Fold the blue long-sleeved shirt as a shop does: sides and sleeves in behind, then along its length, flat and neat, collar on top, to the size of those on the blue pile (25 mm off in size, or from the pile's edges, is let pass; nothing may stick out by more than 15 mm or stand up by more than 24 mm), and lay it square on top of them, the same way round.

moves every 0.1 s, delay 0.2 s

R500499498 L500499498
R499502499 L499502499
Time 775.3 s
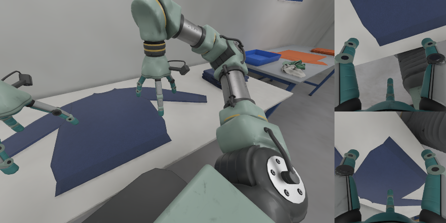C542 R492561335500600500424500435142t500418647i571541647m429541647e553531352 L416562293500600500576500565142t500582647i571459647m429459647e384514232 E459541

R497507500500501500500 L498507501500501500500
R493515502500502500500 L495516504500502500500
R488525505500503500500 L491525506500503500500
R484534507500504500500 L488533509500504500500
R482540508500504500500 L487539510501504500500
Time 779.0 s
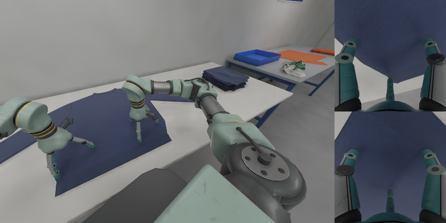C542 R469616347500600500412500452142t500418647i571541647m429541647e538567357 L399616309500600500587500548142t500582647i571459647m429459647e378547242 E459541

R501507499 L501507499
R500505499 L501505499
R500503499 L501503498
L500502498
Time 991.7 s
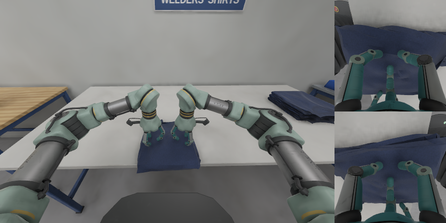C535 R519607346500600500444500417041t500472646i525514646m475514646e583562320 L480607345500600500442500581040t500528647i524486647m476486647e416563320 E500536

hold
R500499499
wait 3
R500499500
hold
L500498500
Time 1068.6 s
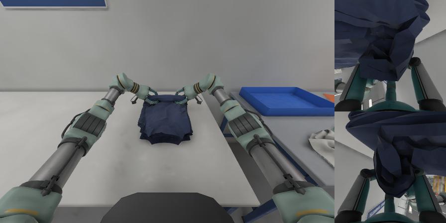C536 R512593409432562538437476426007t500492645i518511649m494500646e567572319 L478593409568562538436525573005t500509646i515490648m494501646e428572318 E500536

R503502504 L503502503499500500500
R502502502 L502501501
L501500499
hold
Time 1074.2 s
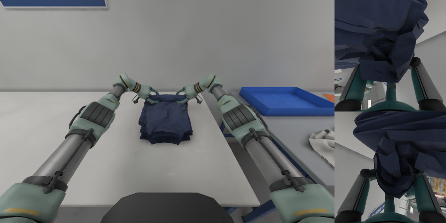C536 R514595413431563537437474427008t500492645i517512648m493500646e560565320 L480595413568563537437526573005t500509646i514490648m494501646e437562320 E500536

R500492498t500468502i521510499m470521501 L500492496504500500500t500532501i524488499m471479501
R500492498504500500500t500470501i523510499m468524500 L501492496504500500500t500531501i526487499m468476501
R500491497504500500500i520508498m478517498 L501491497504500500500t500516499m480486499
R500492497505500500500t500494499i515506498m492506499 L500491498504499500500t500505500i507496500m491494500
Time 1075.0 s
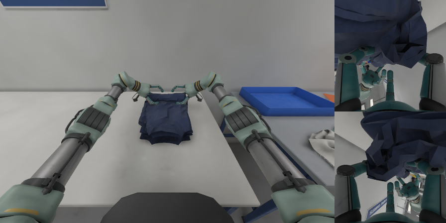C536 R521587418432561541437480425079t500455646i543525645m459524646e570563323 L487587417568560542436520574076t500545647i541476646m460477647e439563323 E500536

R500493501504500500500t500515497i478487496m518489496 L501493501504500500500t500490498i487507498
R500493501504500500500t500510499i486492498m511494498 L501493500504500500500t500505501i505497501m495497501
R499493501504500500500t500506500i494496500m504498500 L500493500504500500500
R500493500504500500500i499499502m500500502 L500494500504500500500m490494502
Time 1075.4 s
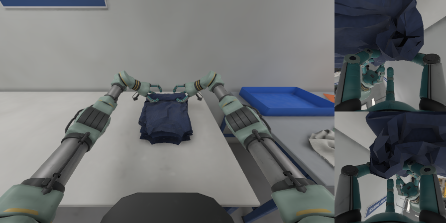C536 R521585419432559544437483424045t500468644i525515643m474515643e570563323 L487585419568558544436517575051t500536645i528483644m472484644e439563323 E500536

R500493500504500500500t500501501i501501502m498501502 L500494501504500500500
R500494500504500500500i502501502 L500494500504500500500
R500495500t500488502i513507502m490506502 L500494500
R500495500503500500500t500484502i516509502m486508502 L500494500503500500500
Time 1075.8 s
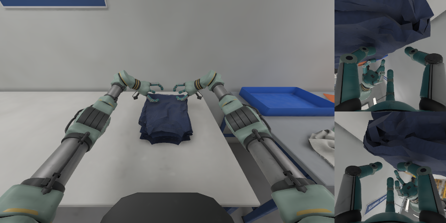C536 R521584420432557546437487423040t500471645i523513645m475515645e570562324 L487584420568557547436514576073t500545647i539478646m462478646e439563323 E500536

R500494501503500500500t500486501m488507501 L500494501503500500500
R500494501504500500500 L500495500503500500500
R500494500504501500500 L501494500503500500500
R500495500 L500494500503500500500
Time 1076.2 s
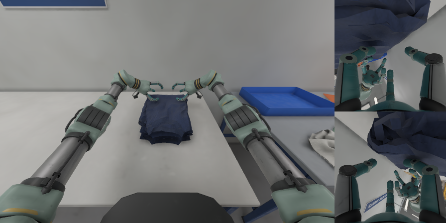C536 R521582422432555548437489423071t500456647i537521647m462522647e569562324 L487582421568555549436511576074t500545647i539477646m461478646e440562323 E500536

R500495500503500500500 L500494500504500500500
R500494500503500501500 L500495500504500500500
R499494500503500500500 L500495500
R499496498502500500500 L500496499502499500500
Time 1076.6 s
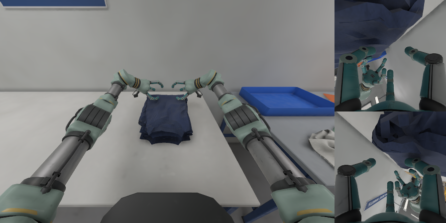C536 R521581423432554550437492423074t500455647i539522647m461523647e568561324 L487581423568553550437508577074t500545647i539477646m461478646e441561323 E500536

hold
R500498496501500500500
hold
hold
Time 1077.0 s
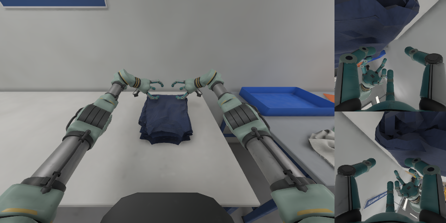C536 R521580424432552551437494423074t500455647i539522647m461523647e568560324 L487580424568552552436507577074t500545647i539477646m461478646e441561323 E500536

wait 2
R500498495500500499500 L500497495501501501500
R500496494501499497500 L499496495501502503500
R500494493501497494500 L499494493502503506500
R500492492502495490500 L499492492502504509500
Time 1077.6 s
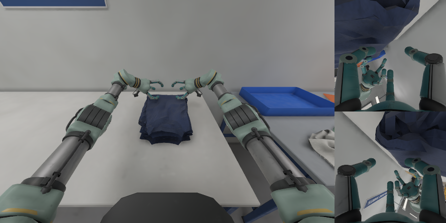C536 R521580424432552551437494423074t500455647i539522647m461523647e568561324 L487580424568552552436506577074t500545647i539477646m461478646e441561323 E500536

R500490489502494487500 L498491489502506513500
R499488487503493484500 L497489488503507515500
R500488485503493483500 L498488486503508517500
R500488484504492482500 L497489484504508518500
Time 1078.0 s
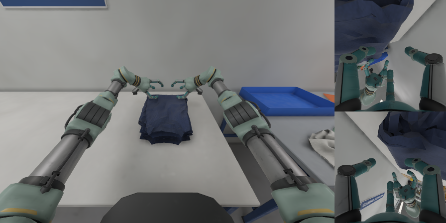C536 R521578423435558549440501420074t500455647i539522647m461523647e567557324 L486578422565557550439499579074t500545647i539477646m461478646e441558323 E500536

R500490483503492482500 L498488483504509519500
R500490482503492481500 L497490482504509519500
R500490481503492481500 L498490482503509519500
R501491481503492481500 L497492481502508518500
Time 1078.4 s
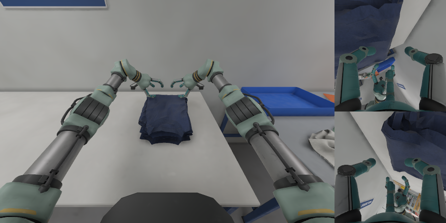C536 R521576419443568547449515415074t500455647i539522647m461523647e568553324 L485575419557567547448485584074t500545647i539477646m461478646e440554323 E500536

R501491481500494483500 L497492481500505517500e504490500
R500493480495498485500 L498493480496502516500
R500493479491503487500 L498494480491497514500
R499494478487506488500 L498494479488494512500
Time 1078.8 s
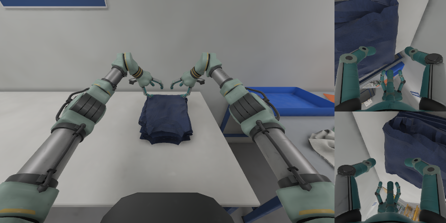C536 R521573414455577544461528412074t500455647i539522647m461523647e570549324 L484573414546577544461473588074t500545647i539477646m461478646e438550323 E500536

R500494477486508489500 L497493477486492511500
R500494476485509489500 L497494475485491511500
R500495474485509489500 L498494474485491511500
R501495472485509489500 L498495473485491511500
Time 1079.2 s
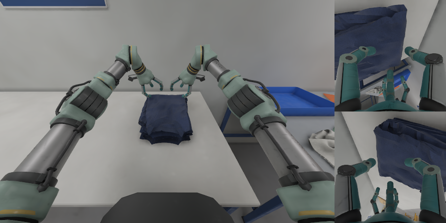C536 R522572407468588536461522411074t500455647i539522647m461523647e565542323 L483572407532587537460477589074t500545647i539477646m461478646e442544322 E500536

R501496471485509489500 L498495471485491511500
R501496471485509490500 L497496471485491511500
R501497473487508491500 L497497472487492510500
R501497475489507492500 L498498475489493508500
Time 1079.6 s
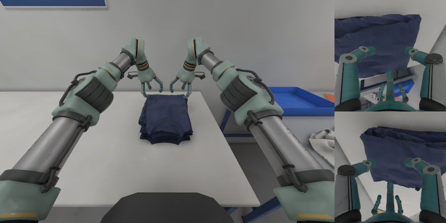C536 R522571399483596523454513412074t500455647i539522647m461523647e557535322 L482570400518596523453487588074t500545647i539477646m461478646e450536322 E500536

R502498479492506494500 L498498479492494506500
R501499483494504495500e469497495 L498499484494496505500
Re476499496 L499499488
hold
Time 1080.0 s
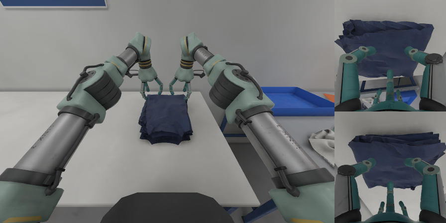C536 R516574389493599511447506415074t500455647i539522647m461523647e540534317 L474574389507599511447494584074t500545647i539477646m461478646e450535317 E500536

L499500494
R501500494500500500500
hold
hold
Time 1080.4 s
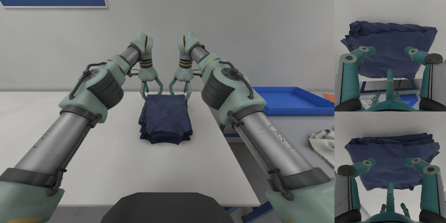C536 R518571389496600508444505417074t500455647i539522647m461523647e535530317 L476570389504600508447495585074t500545647i539477646m461478646e453532319 E500536

hold
hold
R501500497501500501500t500504500i496498500m504498500e506505503 L499500497501500499500t500496500i497502500m503502500
R502501499503499502500t500512500i489494500m510494500 L499501499502501498500t500488500i490506500m510506500
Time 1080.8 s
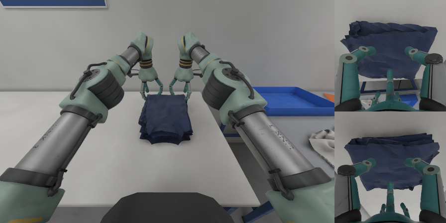C537 R521573391496600508444504417074t500455647i539522647m461523647e539533319 L479573392504600508447495585074t500545647i539477646m461478646e456534322 E500536

R503502502505497503500t500512500m510494500 L498502503505503496500t500488500i490506500m510506500
R504502506508496505500t500512500i489494500m510494500 L498502507508504495500t500488500i490506500m510506500
R504503510510495507500t500512500i489494500m511494500 L497502510511505493500t500487500i490506500m510506500
R504503513513494509500t500512500i489494500m511494500 L496503513512506491500t500488500i490506500m510506500
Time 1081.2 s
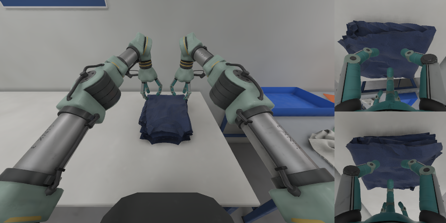C536 R516574388494599511447506415053t500466647i530517647m469518647e541535317 L474574388507599511447494585054t500534647i531482646m470482647e450535317 E500536

R504504515514493509500t500512500i489493500m511494500 L496503515514507490500t500487500i490506500m510506500
R504503516515492510500t500512500i489493500m511493500 L496504517514507490500t500487500i490506500m511506500
R504504516515492510500t500501499i497498499m504498499 L497504517515507490500t500494500i490506500m510506500
R504504517515492510500t500507497i491495496m509495496 L497504517515507490500t500495500i495503500m505503500
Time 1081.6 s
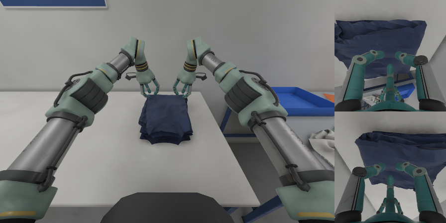C536 R517576394484596524452513413025t500480647i518510647m481511647e555541319 L473575394517596524452487587026t500519647i520489647m481489647e437541318 E500536

R504505516516493510500t500504500i496498500m504498500 L497505516516508489500i495503500m504502500
R503505517515493511500t500504499i494497498m505497498 L496505516515507489500t500494498i495502497m505503497
R503505516512496513500t500509496i488493493m512493493 L496506516512504487500t500499500i498501500m502501500
R503505516508499515500t500500501i500500501m500499501 L497505517508500485500
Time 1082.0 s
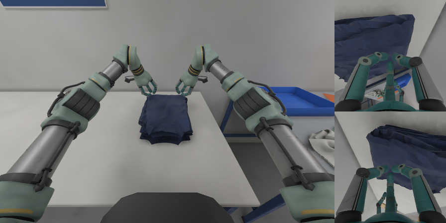C536 R525573404471588537458523412009t500487646i510506646m489507646e572545323 L479573404530588537458477588010t500512647i512493647m488493647e435546322 E500536

R504506516504503516500t500503499i496497498m504497498 L497506517504497483500
R504507516502505517500t500503499i495497498m505498498 L497506517501495482500t500501500
R504507516501506518500t500498501i502502501m497502501 L497507515500494482500
R503507516500506519500i504503503m497503503 L498508515499494482500
